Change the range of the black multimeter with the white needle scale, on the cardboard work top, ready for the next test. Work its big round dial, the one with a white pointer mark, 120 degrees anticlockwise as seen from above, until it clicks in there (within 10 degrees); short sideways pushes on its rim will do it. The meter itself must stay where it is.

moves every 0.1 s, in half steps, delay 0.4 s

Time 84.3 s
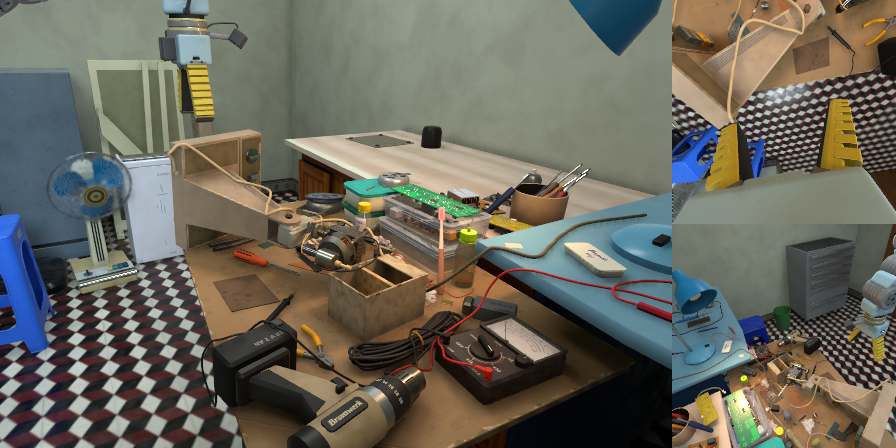C522 R440532456500600500549500413092e386475439

hold
B500495498
B500483493
B500468487
B500455481
B501447478
B502446478
B503450480
B503460483
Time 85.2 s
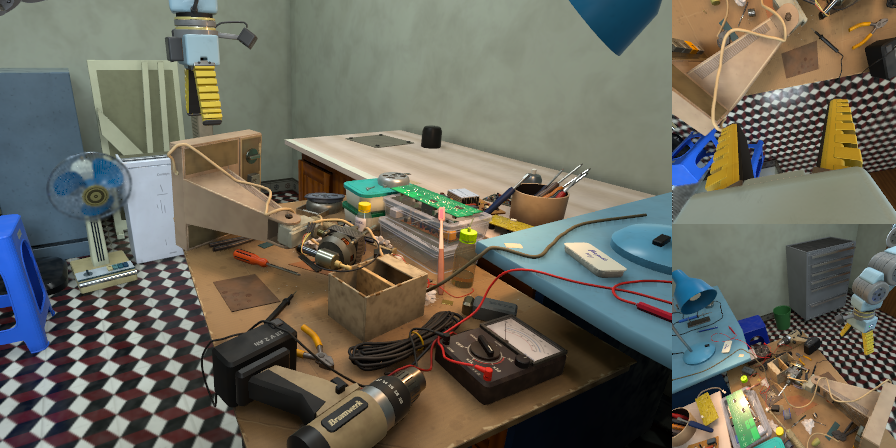C522 R449532442500600500545500411092e395475427

B502475489
hold
hold
hold
hold
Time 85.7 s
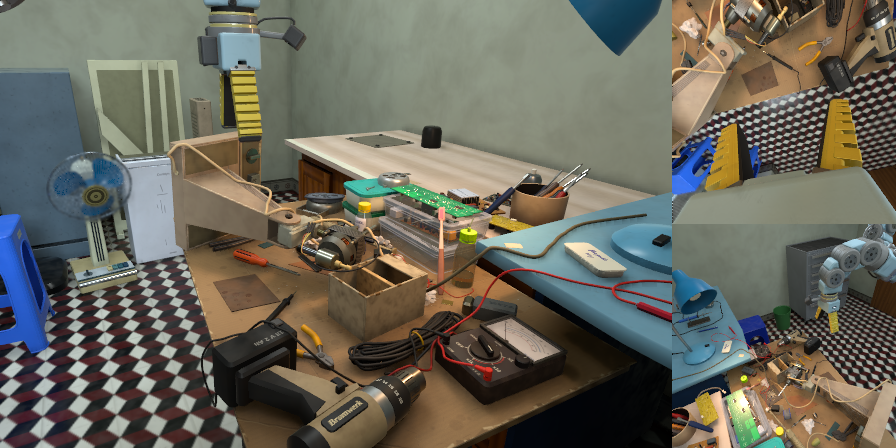C522 R468532413500600500539500408092e413475402

hold
R502500500500502500497
R513498496500508500500
R528496490500516500487
R552494480500532500500
R575492473500546500474
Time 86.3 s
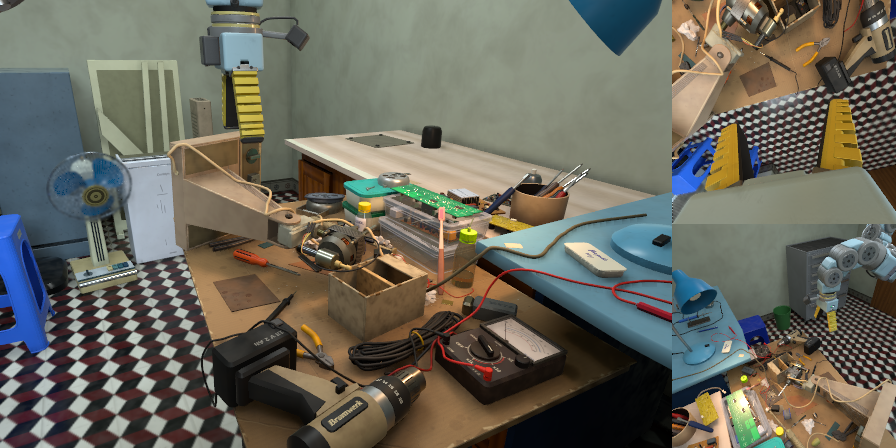C522 R468532414500600500539500408092e413475403

R598490467500558498500
R610488461502566498475
R608488458502566498500
R606486460502566498483
R603486464504564499500e608474430
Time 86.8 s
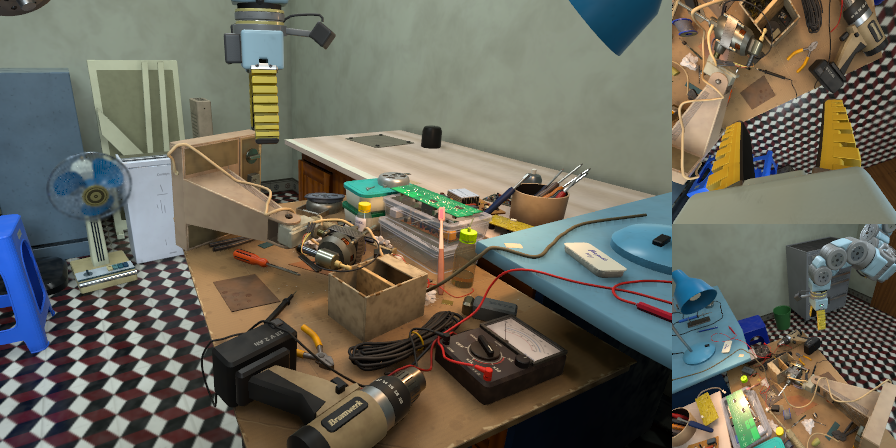C522 R481530409500600499511499401069e430474399

R603486464504562499483e609478424
R605486462504566499500e614486423
R603488462502562498500
R592490468502558498495
R590488468504556499500
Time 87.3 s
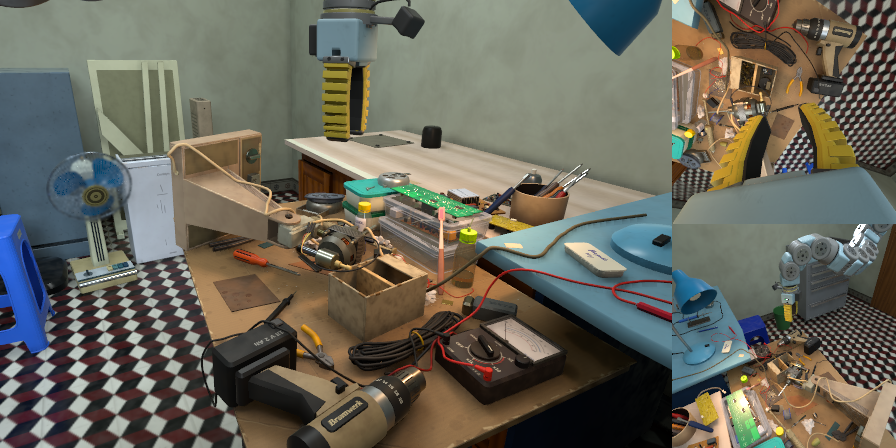C522 R509527399500600499452499412037e459470383

R588488469504554499500
R581488472502550498500
R574490477502546498500
R566490480502540498500
R551490488503530496500e546442481
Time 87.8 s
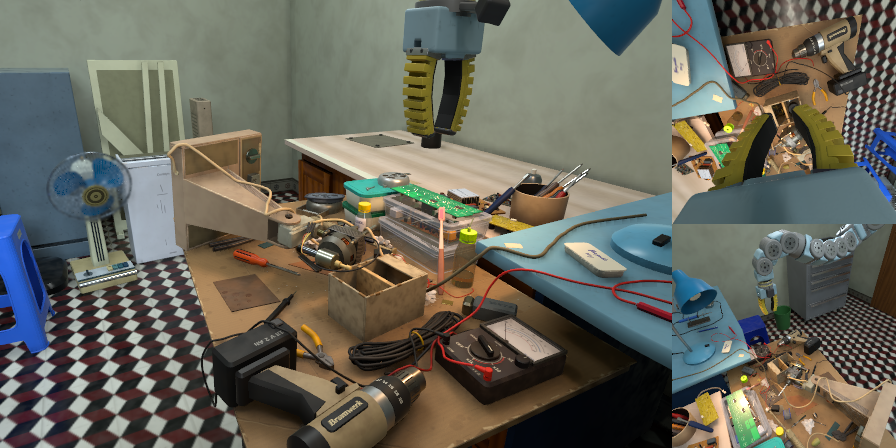C522 R534525389499600499415499448024e482466368

R533492493501520496500e530446491
R514496498e512470498
hold
hold
hold
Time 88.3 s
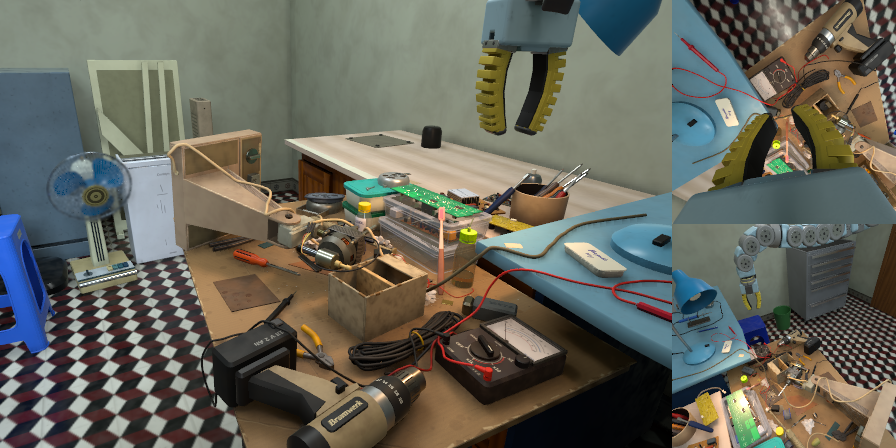C522 R553523381499600500401499488024e503448358

hold
hold
hold
hold
hold
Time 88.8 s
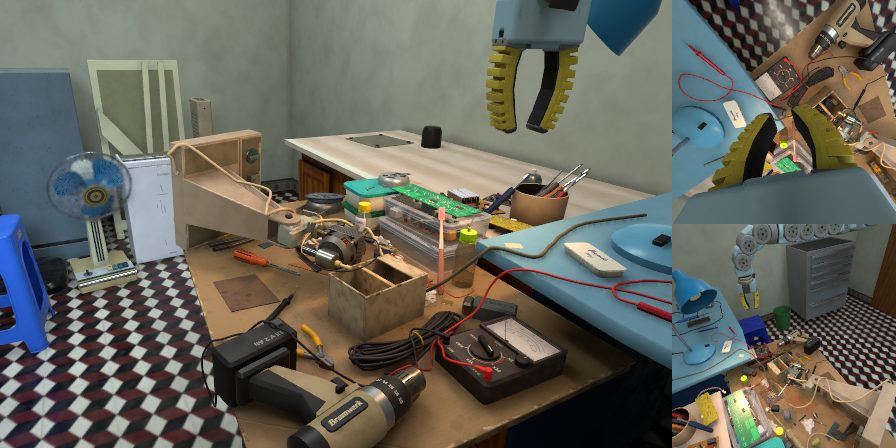C522 R554522382500600500401500489024e504447358

R498506502
R498514500e498518500
R500524500e500526500
R500534500e502534500
R500540500e500542500
R500546500e498548500
R500554500e500552500
R500556500e500550500
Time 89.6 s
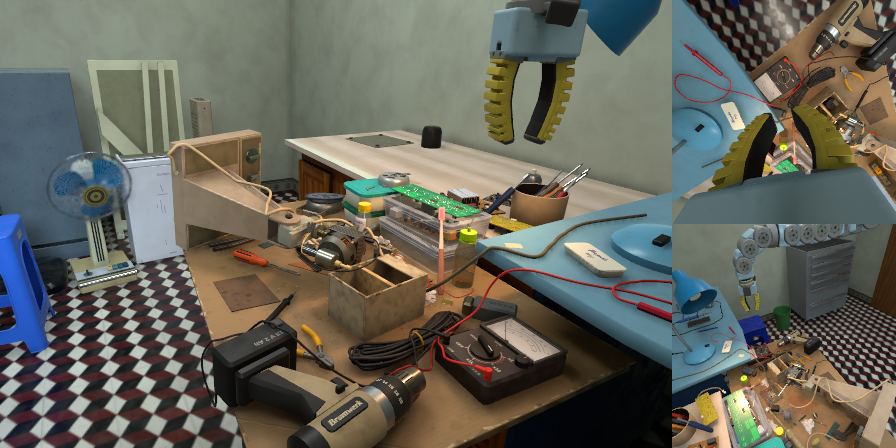C522 R554526382500600500401500489024e503450358

R500550500e500548500
R500546500e500546498
R500546500e500546498
R500544500e500546498
R500542500e500544500
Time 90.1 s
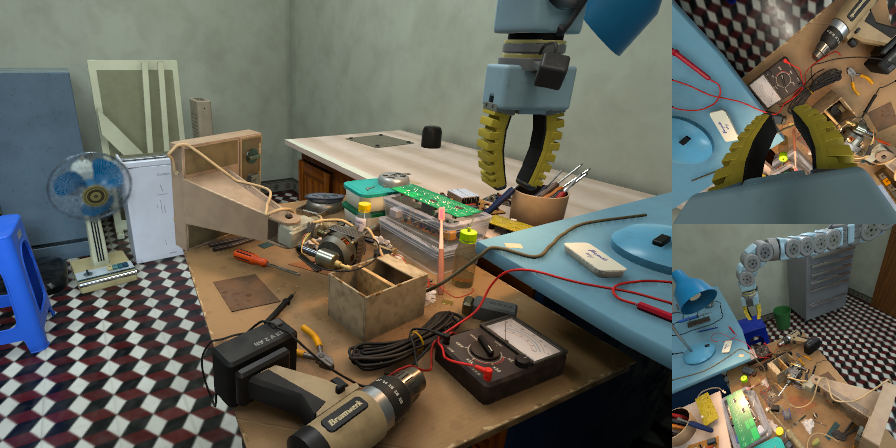C522 R554541382500600500401500489024e503466359

R500540500e500540500
R500538500e500538500
R500540500e500540500
R500540500e500540500
R500538500e500540498
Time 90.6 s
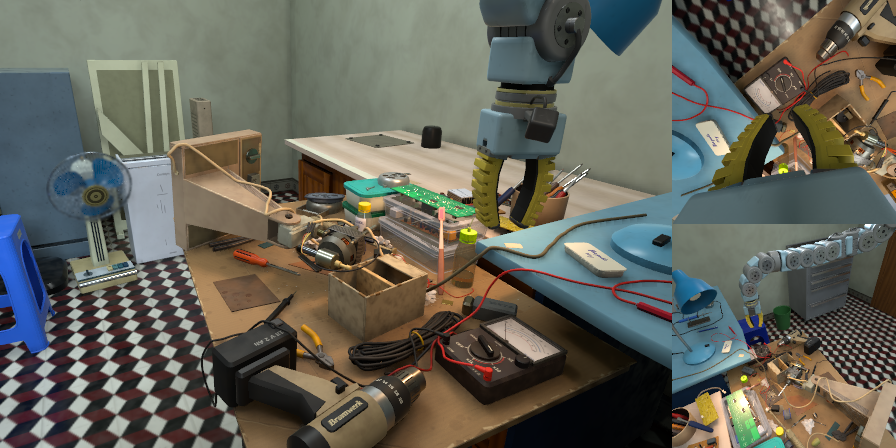C522 R554554382500600500401500489024e503478358

R502542500e500542498
R500544500e500544500
R500542502e500544500
R500544500e500546500
R500544500e500544498
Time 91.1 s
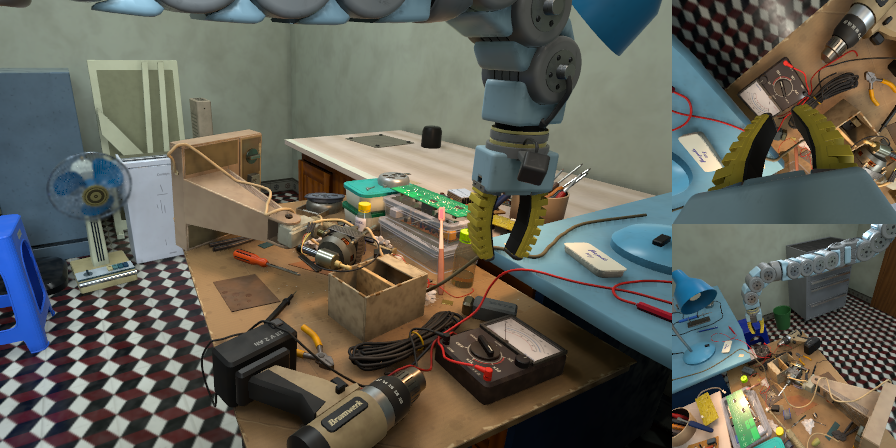C522 R554565382500600500401500489024e503489358

R500544500e500544498
R502544500e500544500
R500540500e500544500
R500532500e498540498
R500524498e500530498
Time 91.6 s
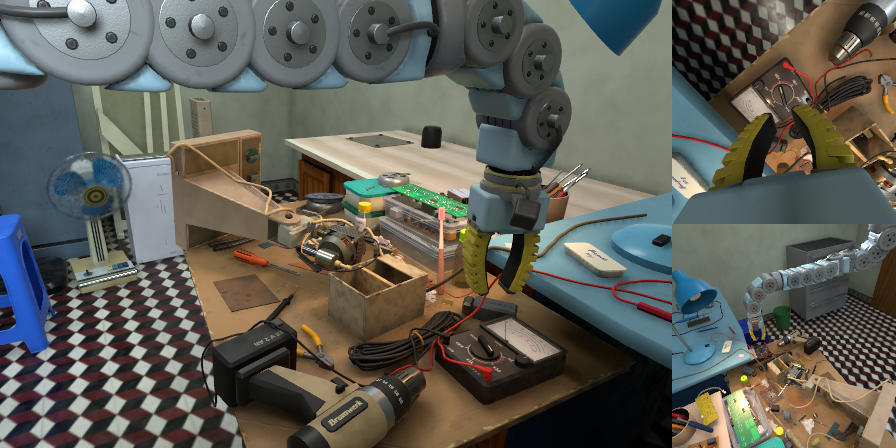C522 R554577382500600500401500489024e503501358

R500514500
hold
hold
hold
R498516498500502500500
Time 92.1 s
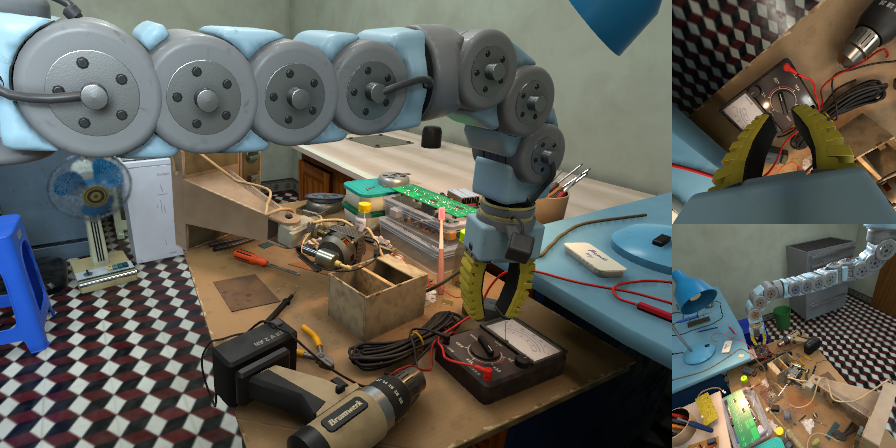C522 R554585382500600500401500489024e503510358

R500528498
R500536500502502500500
R502538500
R502536500
R500532500
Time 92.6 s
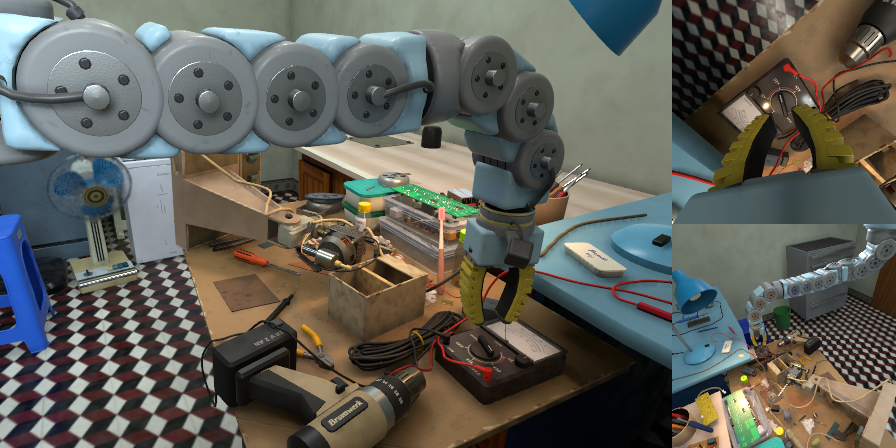C522 R554588382500600500400500490024e504511359

R502526502
R502518500
R500508500
hold
hold
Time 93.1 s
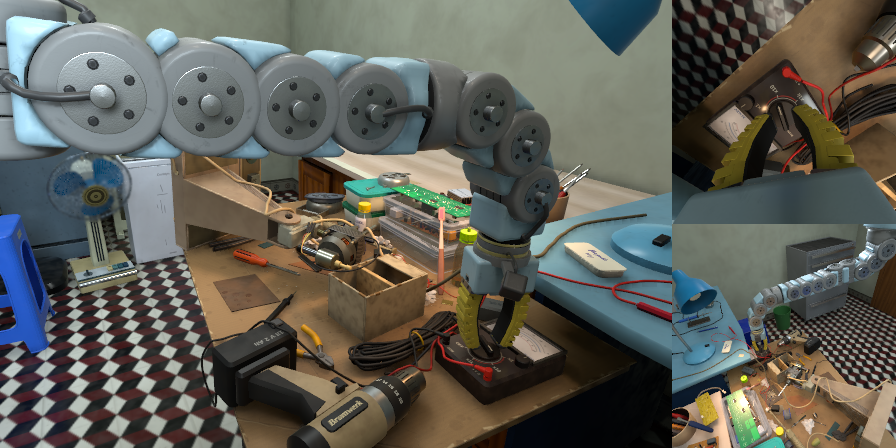C522 R554596382499600501400500491024e504514360

R500504498500500500490
R500504500500500500490
R500504500500500500490
R498502500500500500484
hold
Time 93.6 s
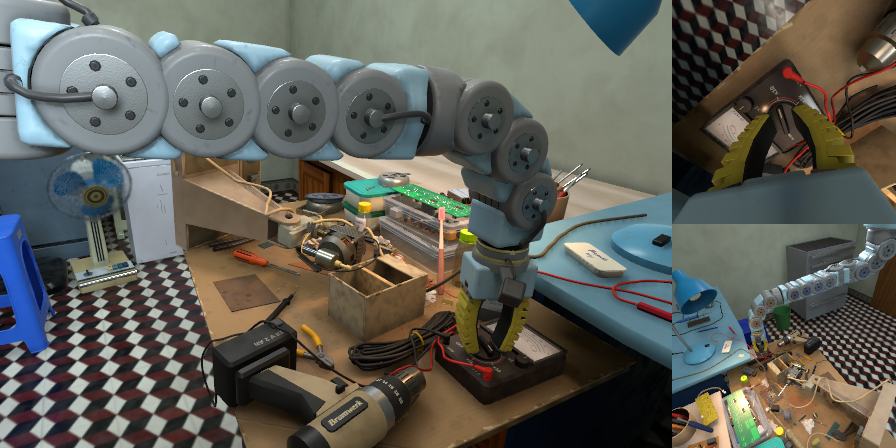C522 R555598382500600501400500491023e504515361

hold
hold
hold
R500504500500492500500
R500504500500478500500
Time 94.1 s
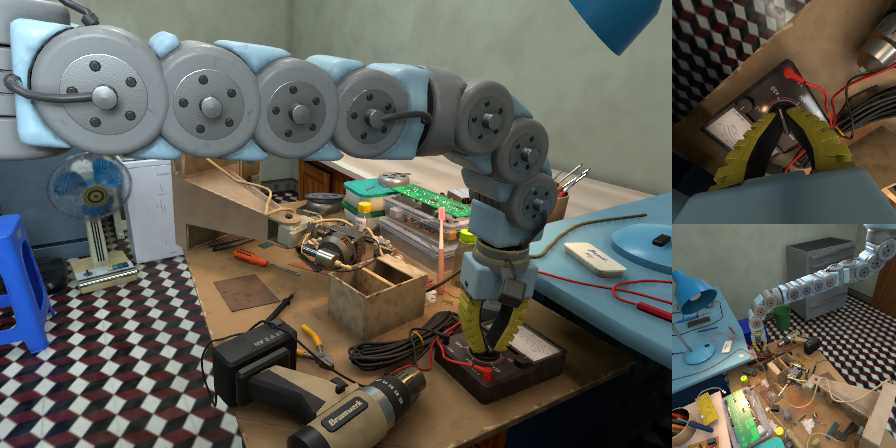C522 R555597382500600501400500491005e504515360

R500504500500452500500
R500502500500422500500
R500502500500404500500
R500502500500400498500
R500502500500398498500
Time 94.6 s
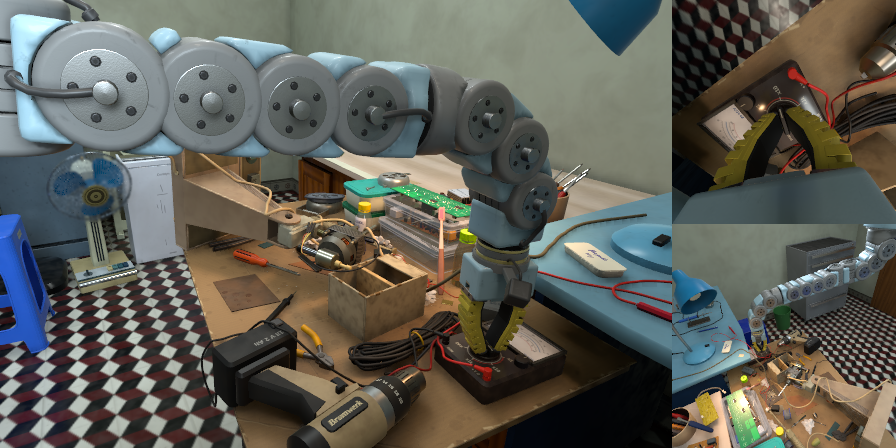C522 R555598382500600501404500472005e504514361

R500502500500398500500
R500504500500398500500
R500504500500398498500
R500502500500402498500
R500502500500408498500
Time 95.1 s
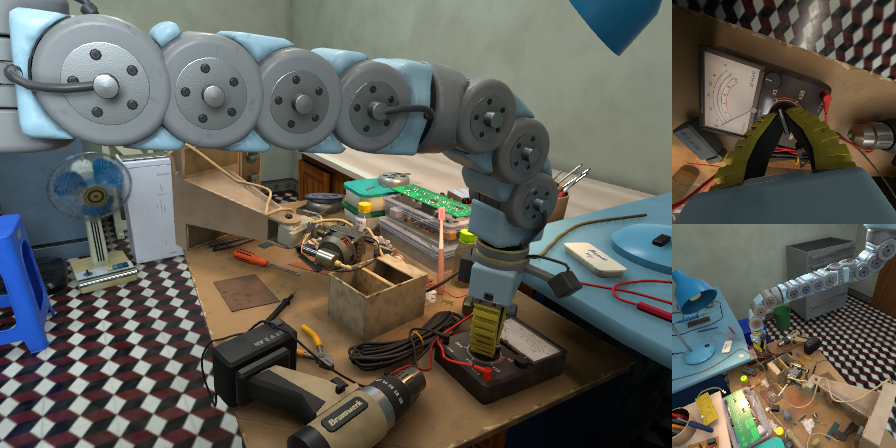C522 R555598382500600501465500406005e504514361

R500504500500426500500
R500504500498450500500
R500502500498472498500
R500502500500488500500
hold
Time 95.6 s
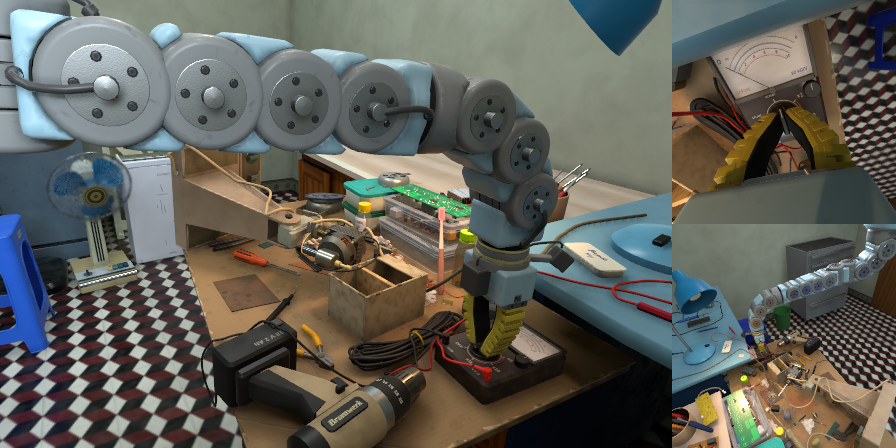C522 R555598382499600501548501412005e504514361

hold
R500504500500500500517
hold
hold
hold
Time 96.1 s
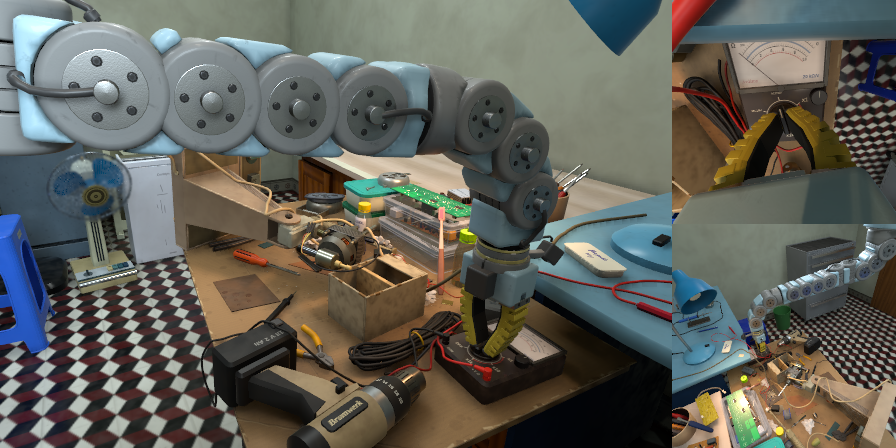C522 R555598382500600500558501419005e504515361

R498500500
R498492500e503486494
R500480500
R502456500
R502438500500500500509
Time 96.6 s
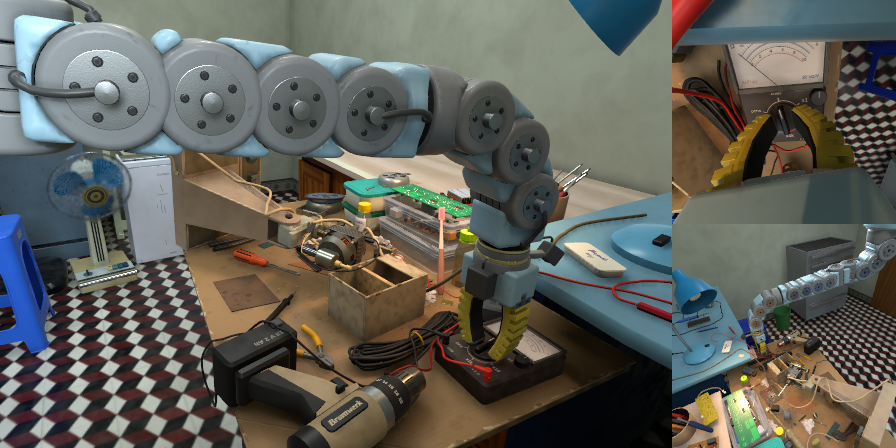C522 R555598382500600500558501419023e504515361

R500426498
R502414500500500500515
R500410500
R502412500
R502436502e498476489
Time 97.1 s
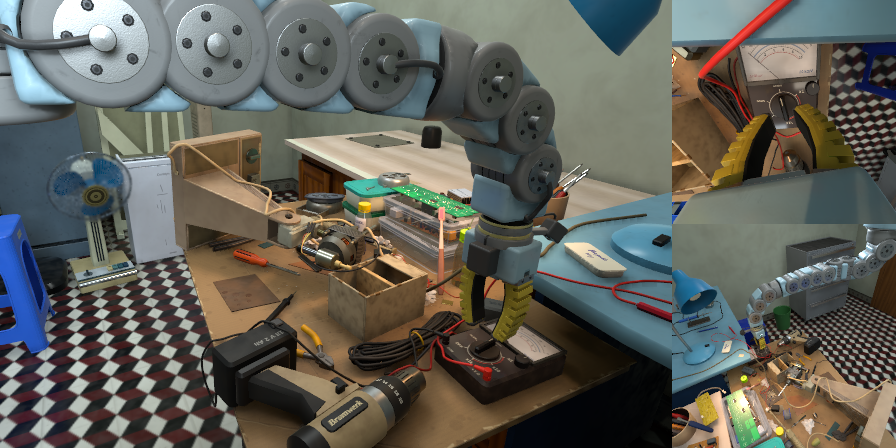C522 R554585382500600500558500419034e506500359

R500462502e497516483
R496484499e498524488
R498494500502500502503e501510494
hold
hold
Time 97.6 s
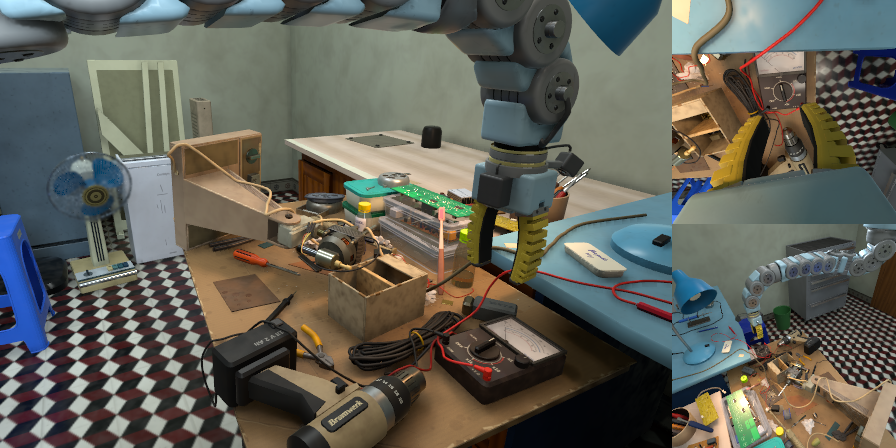C522 R555566381501600500558499419044e505488356

hold
hold
R502500500
hold
hold
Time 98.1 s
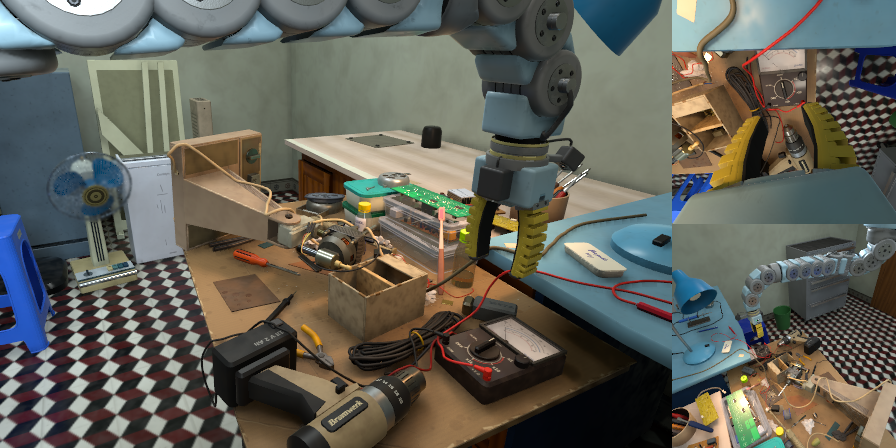C522 R554565382500600501558501419048e505489355

hold
hold
hold
hold
hold
hold
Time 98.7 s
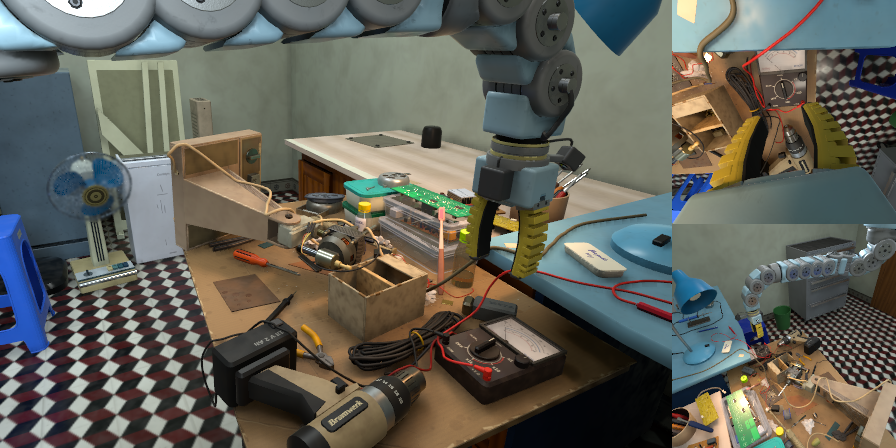C522 R555565382500600501558501419048e505489355

hold
hold
hold
hold
hold
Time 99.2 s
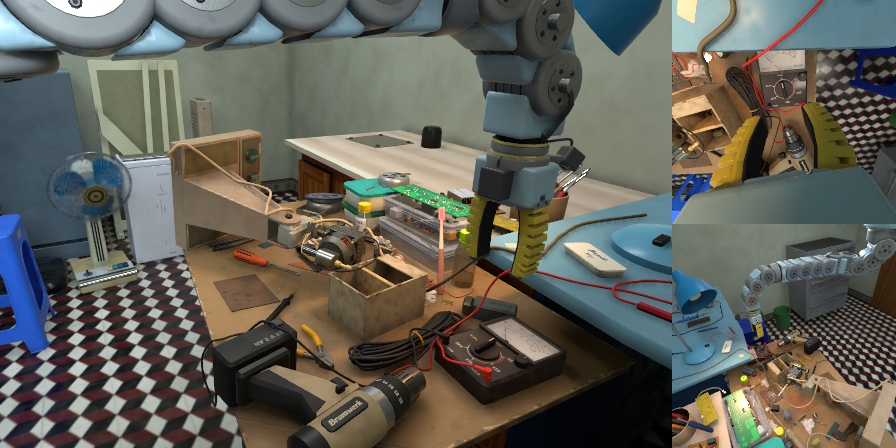C522 R555565382500600501558501419048e505489355

done
